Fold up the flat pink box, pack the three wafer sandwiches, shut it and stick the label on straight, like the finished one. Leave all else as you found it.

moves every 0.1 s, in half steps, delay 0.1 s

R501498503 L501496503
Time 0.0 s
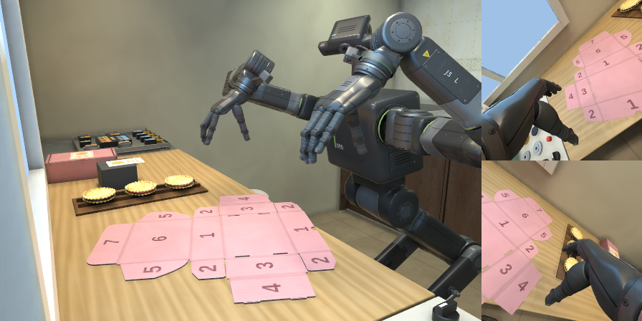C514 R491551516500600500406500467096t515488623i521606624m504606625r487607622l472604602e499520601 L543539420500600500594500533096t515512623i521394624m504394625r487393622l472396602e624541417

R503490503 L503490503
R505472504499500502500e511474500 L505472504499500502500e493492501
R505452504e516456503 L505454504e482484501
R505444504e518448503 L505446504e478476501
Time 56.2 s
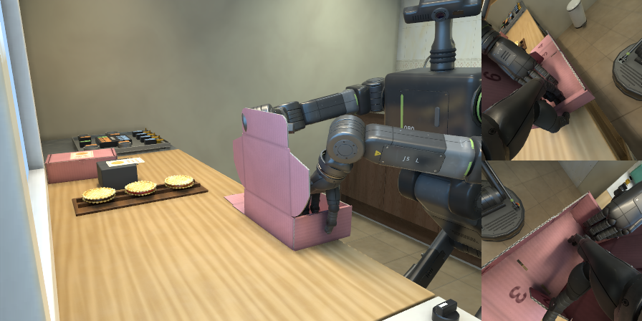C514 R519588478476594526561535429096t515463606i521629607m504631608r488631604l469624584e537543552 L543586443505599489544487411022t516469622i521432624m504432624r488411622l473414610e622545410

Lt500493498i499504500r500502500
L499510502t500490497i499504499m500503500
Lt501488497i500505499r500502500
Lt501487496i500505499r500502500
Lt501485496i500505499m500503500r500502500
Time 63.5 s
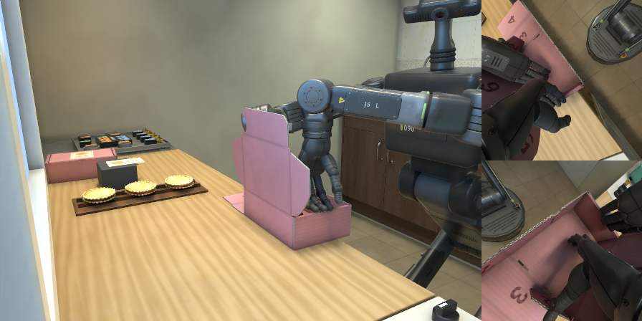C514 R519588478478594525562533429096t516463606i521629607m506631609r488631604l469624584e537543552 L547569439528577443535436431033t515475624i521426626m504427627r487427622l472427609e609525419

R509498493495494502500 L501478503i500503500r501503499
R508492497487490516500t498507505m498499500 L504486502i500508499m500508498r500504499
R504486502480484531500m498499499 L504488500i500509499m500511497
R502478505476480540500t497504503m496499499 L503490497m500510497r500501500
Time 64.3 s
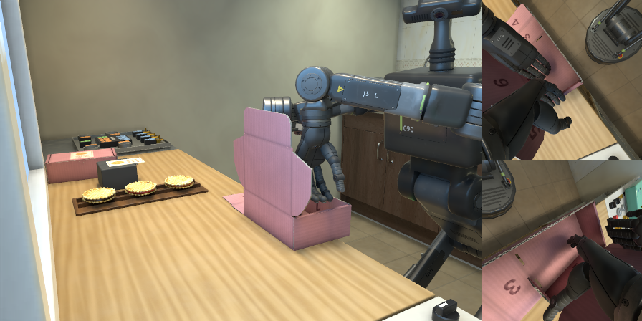C514 R520580483455589504557532424096t515466608i521622614m504621617r488623611l472617592e534545575 L547564439527579445535439430043t515482624i521424625m504424625r487423622l472422610e610524418

R523466610468556467500i500487508m500487507r500486508l500489508 L474512550552500537500e533544468
R532474609469556465500t500499499i500486507m500488505r500486506l500490507e533512651 L472516555559500540500e541556465
R543486608471554466500i500487505m500488503r500488504l500491506 L473520554555500539500
R550496606471552466500i500489503m500489501r500490501l500492504 L472530549549500534500
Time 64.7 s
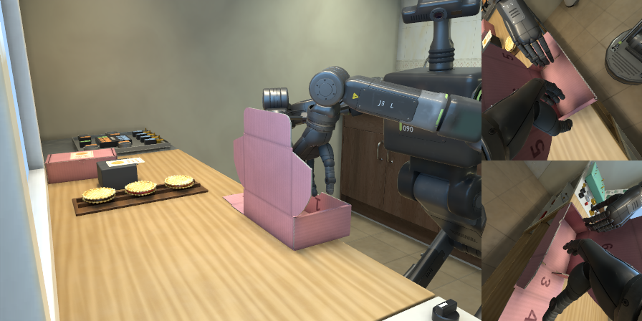C514 R526574504476597496527503404096t515464607i521606624m504605625r488607621l472604602e540548605 L541567450505597475546475415046t515484624i521423626m504422625r487422622l472420609e617534412

R553502605471552466500i500492501m500488500r500489500l500494503 L472546545535500526500
R555504606473552467500i500495500m500495500r500490500 L470568539518500514500
R546504585479542473500i500496500m500495500r500494500 L476570531507500505500
R527502544488522486500i500496500r500497500 L486548518
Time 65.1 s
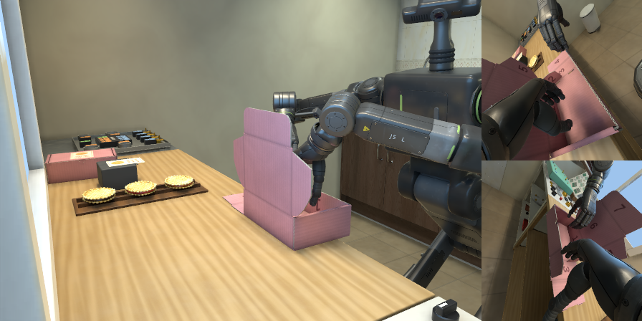C514 R537575525494598482490481402096t515463606i521595625m504594625r488593621l472597606e558542634 L534578459491599495548500412046t515484624i521423626m504422625r487422622l472420609e618545413

Rt500503502i500498500m500499500l500497501 L493522506
Rt500513509i500491501m500496500l500496502
Rt500504504i500498500m500499500l501500500
Rt500507506l500498501
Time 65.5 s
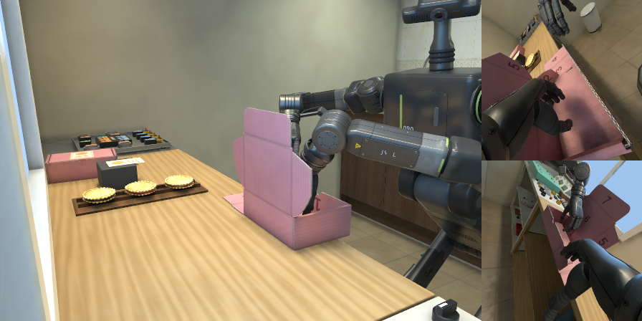C514 R539575527496598479484479404096t515470611i521589626m504590625r488592621l472594607e560541636 L532583461491599495548500412046t515484624i521423626m504422625r487422622l472420609e617547414

Rt500504504
R502498501t500506504
Rt500510505
Rt500511506 L505498498
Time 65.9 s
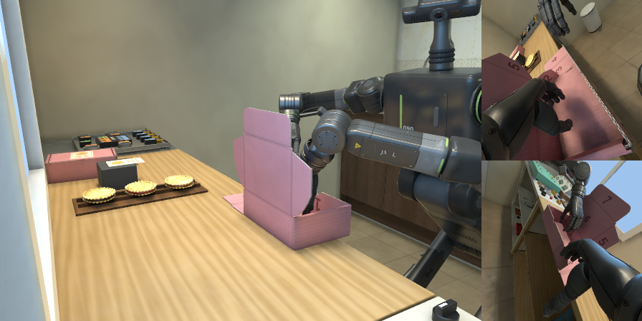C514 R539575527497598479484479404096t515476617i521590626m504590625r488592621l472592608e560541636 L533582461491599495548500412046t515484624i521423626m504422625r487422622l472420609e617547414

Rt500509505 L507498499
Rt500509504
Rt500512503
Rt500512502
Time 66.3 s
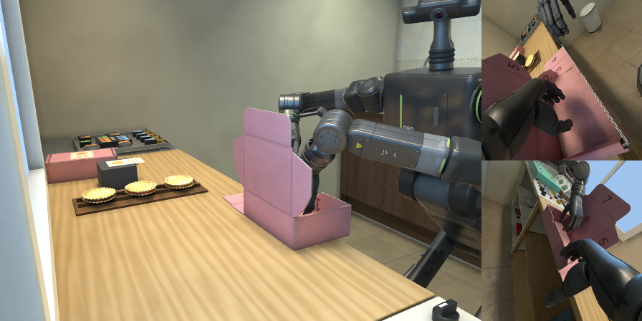C514 R539575527496598479484479404087t515488623i521590626m504590625r488592621l472592608e560541636 L533582461491599495548500412046t515484624i521423626m504422625r487422622l472420609e618547414

Rt500512501
Rt500512502i500493500m500497500
Rt500499500i501500500m500501500
Rt500500499i500502500m500501500 L503500499
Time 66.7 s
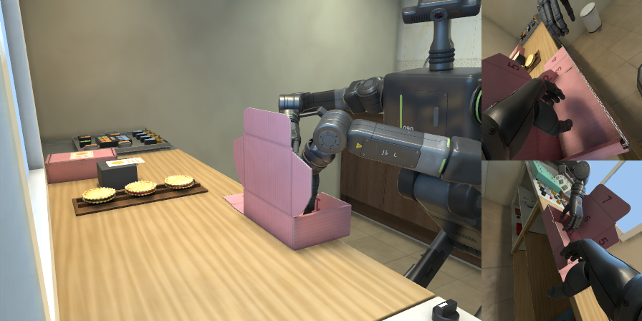C514 R539575527496598479484479404069t515504626i521587626m504589625r488592621l472592608e560541636 L533582461491599495548500412046t515484624i521423626m504422625r487422622l472420609e618547414

Rt500496499 L499520497
Rt500500499 L496546494
Rt500505500i500496500m500498500 L496554494
R501500498t501521500i500488500m500494500 L500540496
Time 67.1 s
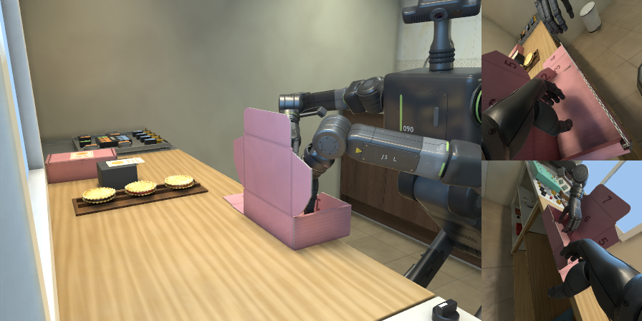C514 R539575527496598479484479404075t515501625i521591626m504591625r488592621l472592608e560541636 L532588461491599495548500412046t515484624i521423626m504422625r487422622l472420609e618550415

R492518494500502500500t500501500i500501500m500501500 L503526499
R477540488500506500500m500502500 L503526499e504506500
R459542478501516498500 L502528496501500494500
R449528467503528499500m500501500 L502528496503500488500i500498500
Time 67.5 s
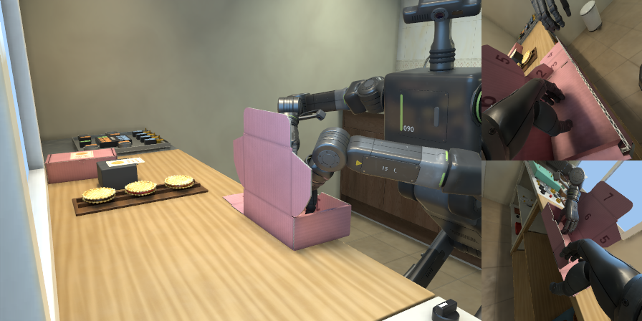C514 R536580526496598479481479404069t515506625i521590626m504590625r488592621l472592608e558544634 L532591461490599496548501412047t514485624i521424625m504422625r487422622l472420609e618550415

R453512452504540500500 L501528494507500483500t501499500
R463506439507548499500 L501528494507500483500i501497501
R481500427508552497500m499502500 L501528494507500483500t502499501i501497501
R498496423509550495500 L502528494507500483500i501496501
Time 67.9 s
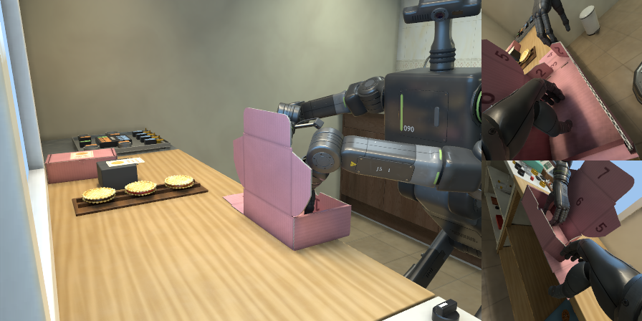C514 R527583517492598484455482412072t515504625i521590626m504590625r488592621l472592608e550554620 L532591461499600500548500412047t514485624i521424625m504422625r487422622l472420609e614550418

R518496423509548495500e451540381 L502528494508500482500t502498501
R530496426509546493500 L502530494507500483500
R541496435510542491500 L504530495506500487500i500497500
R549496442511536489500 Lm500499502
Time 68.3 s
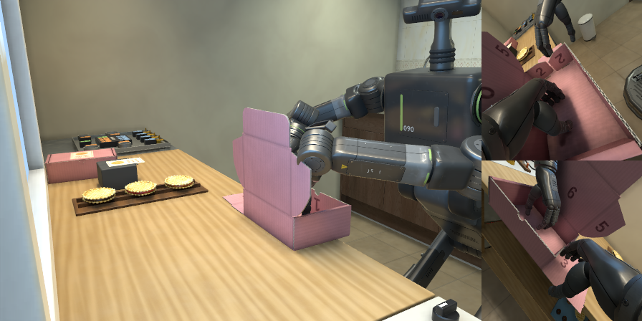C514 R531583503493599492429489431072t515503625i521590626m504591625r488592621l472592608e542561596 L531591461508600504548500412049t514485625i522421626m504423624r487422622l472420609e611549421

R553498457511526489500i501501499 Lt502498500m500498502
R555500467511516489500 Lt501494499i499503499m500499501
R540500482 Lt501490499i499506499m500501501
R521498492 Lt501485498i500508499m500502501
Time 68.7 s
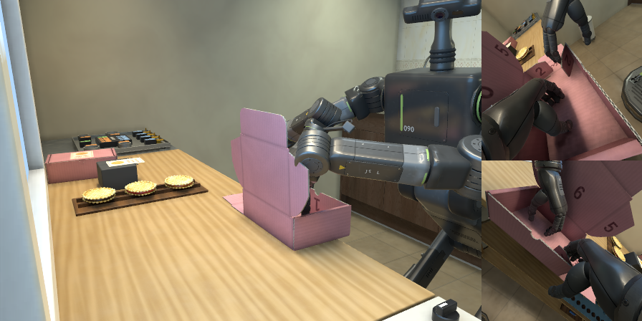C514 R541583496499600499418499443073t515503625i521591625m504591625r488592621l472592608e540563580 L531591460509599505548500412048t514485624i521421625m504422624r487422622l472420609e611549421

R485494509496494505500 Lt501487499
R452490521490488513500i500499501 Lt501488499
R434492543482480521500 Lt501493499i500500501
R437494562479474524500t500498500i500501501m500502500r500501500l500502499e527480644 Lt501498500i500498501
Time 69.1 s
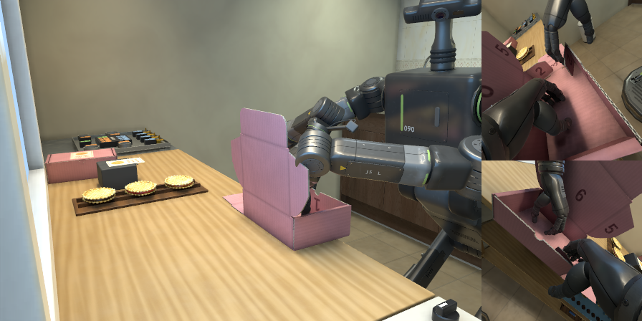C514 R537582498494600495421492439073t515503625i521592625m504591625r488592621l472592608e541562591 L531591460509599505548501412039t515479624i521428624m504422624r487422622l472420609e611549421

R448498582475474528500t500492500i500507500m500507500r500507500l500506497 Lt501500500i500497500m500502501
R455500594471480531500t500489500i500509500m500510500r500509500l500508496 Lt500501501i500497500
R468504595470490535500i500507500r500508500l500507497 Lt500502501
R477504590467500536500l499506497 Li500498500m500500502
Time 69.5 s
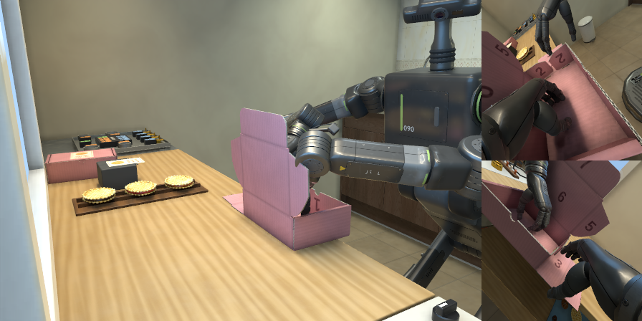C514 R526581514477594476435467431091t515494625i521600626m504599625r488599621l473596607e554556624 L531591461509599505548501412041t515480623i521425625m504423623r487422622l472420609e611549421

R484506582468506534500
R488508573470506530500 Lt501502501
R489508563473506528500
R487510560476506527500
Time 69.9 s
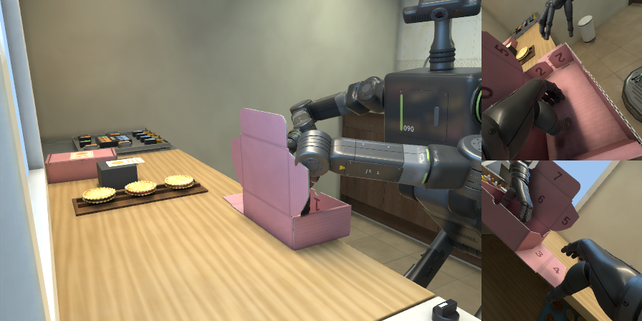C514 R522582530456579458444439444094t515492624i521601626m504601625r488602621l473598606e569547642 L531591461509599505548500412042t514480624i521423625m504423624r487422622l472420609e611549421

R489512556476506525500
R493522551476506527500
R500530546473506528500
R510546528473506528500 Lt501503500
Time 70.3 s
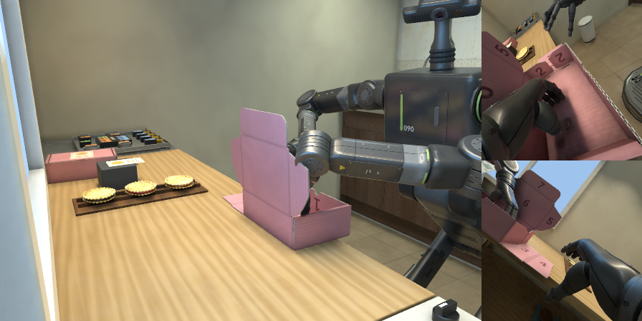C514 R520585541441562448455422457094t515492624i521601626m504601625r488602621l473597606e574544646 L531591461509599505548500412042t514480624i521423625m504423624r487422622l472420609e611549421

R521562507476504527500
R533578484480504522500
R541586465483504519500
R542588457487504516500e539618449
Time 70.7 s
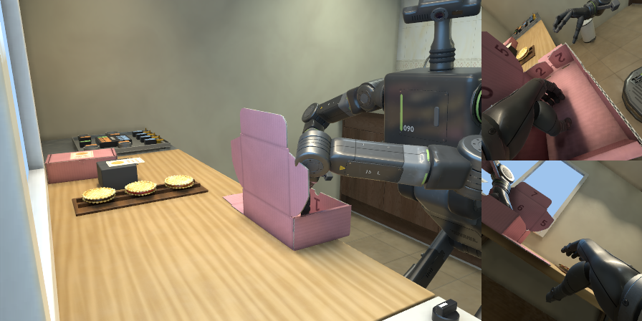C514 R524597542431543442468409472094t515492624i521601626m504601625r488602621l473597606e582565642 L531591461508599505548501412042t514481623i521423625m504424624r487422622l472420609e611549421

R540586456487504514500
R529562467492502509500
R518536479496500505500
R506512492499500502500
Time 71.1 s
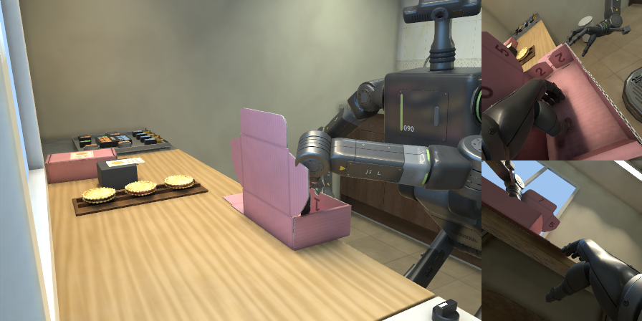C514 R531611535426531441475405480094t515492624i521601626m504601625r488602621l473597606e588581633 L531591461508599506548501412042t514481623i521423625m504424624r487422622l472420609e611549421

R502502496
R499500497500500500500
R499500497
hold
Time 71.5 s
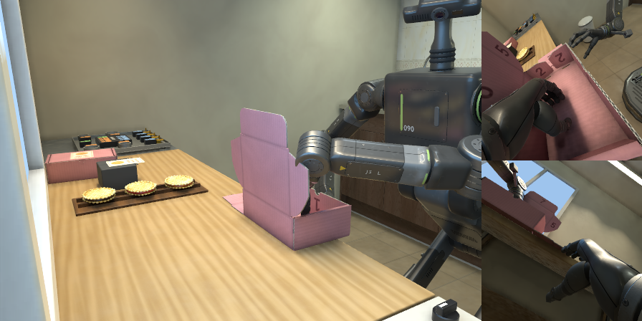C514 R532612534426531440476405481094t515492624i521601626m504601625r488602621l473597606e588581632 L531591461508599506548501412042t514481623i521423625m504424624r487422622l472420609e611549421

hold
hold
hold
R496500498
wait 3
R475498483498510506500t500499500i500501500m500501500r500501500l499504498
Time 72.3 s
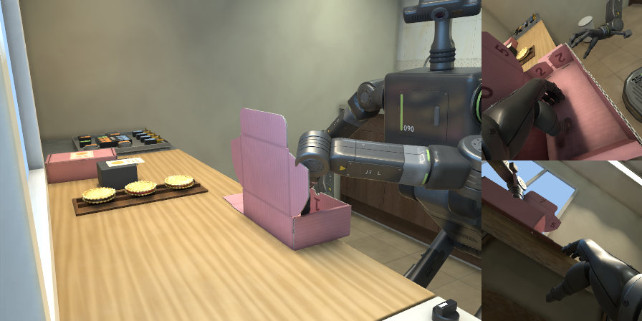C514 R532612534426531440476405481094t515492624i521601626m504601625r488602621l473597606e588581632 L531591461508599506548501412042t514481623i521423625m504424624r487422622l472420609e611549421

R453494467493518510500
R448480463493522510500
R465464470496518505500
R484444476502516494500
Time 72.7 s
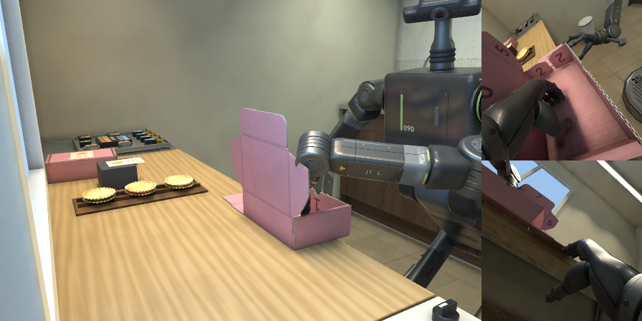C514 R523609529417524449479403487095t515491624i521601626m504602625r488602621l472600605e588589625 L531591461508599506548501412042t515481623i521423625m504424624r487422622l472420609e611549421

R497428477508512486500
R503418473513510475500m501500500
R505416467513508469500e500500500
R505422463510504461500i500503499e486506487
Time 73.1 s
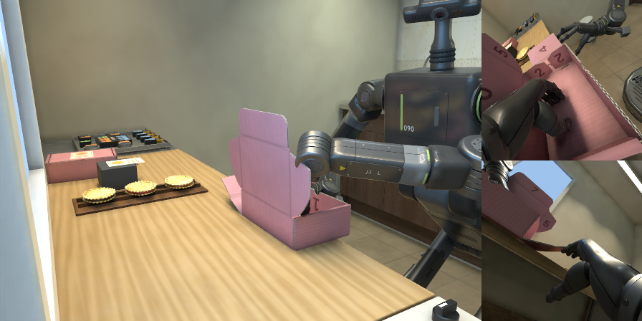C514 R523594525418539458465408484095t515491624i521600626m504602625r488603621l472600605e590589625 L531591461508600506548501412042t515481623i521423625m504424623r487422622l472420609e611549421

R503432462508502456500e465504476
R501440461505500448500e447504462
R499446461504498445500i500504499e431500449
R502452460502496444500e423500437
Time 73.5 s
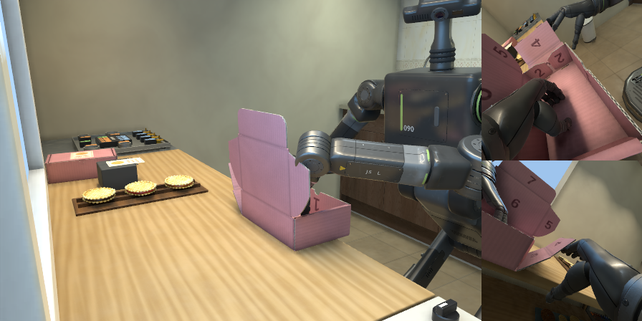C514 R524583518435565460436425481095t515491624i521601626m504602625r488603621l472600605e580590618 L531591461508600506548501412042t515481623i521423625m504424623r487422622l472420609e611549421

R503454458501498446500e424502419
R509462454493508460500i501502499e450520398
R518472449486520477500e483536382
R523482442483530493500e508546375
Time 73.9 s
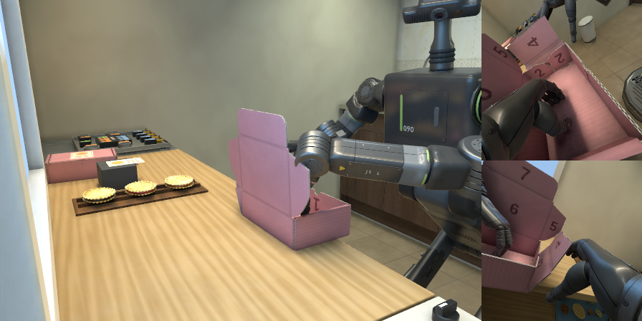C514 R527576510453578459418445488096t515491624i521604625m504602625r488603621l472600605e570593600 L531591461508599506548501412042t515481623i521423625m504424623r487422621l472420609e611549421

R521482440488530503500i501500500e513536377
R510484446505518513500
R500486454521504518500i500499500
R493492465528488516500i500499501
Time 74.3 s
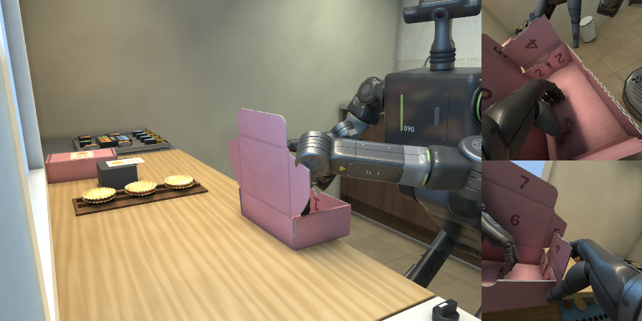C514 R529572499443575466421439498096t515491624i522604625m504602625r488603621l472600605e570597580 L531591460508599506548501412042t515481623i521423625m504424623r487422622l472420609e611549421

R495498472525478508500i500499501
R495502476522470501500
R497502477520466493500i500498501
R499504478519464491500e465470522
